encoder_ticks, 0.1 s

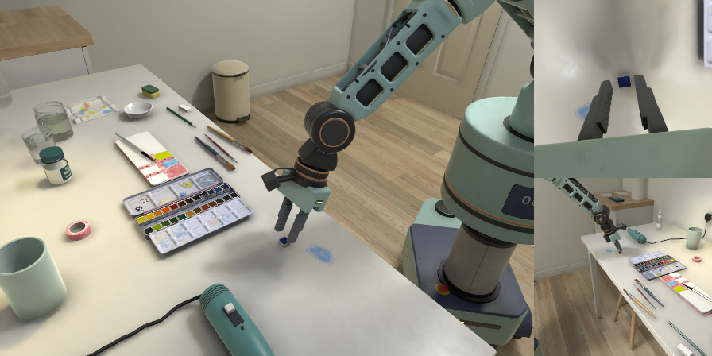R joints 50 52 -7 84 25 23 -31, 455 -581 20, 28 -27 -92, -70 -72 0, 28. Torso joints 39. Camera 1000 -515 554, -80 -14 -58, -18 98 0
2622,2640,1964,3009,2336,2307,1693,28,39

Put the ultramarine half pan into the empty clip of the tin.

2618,2654,1960,2998,2339,2304,1702,28,39
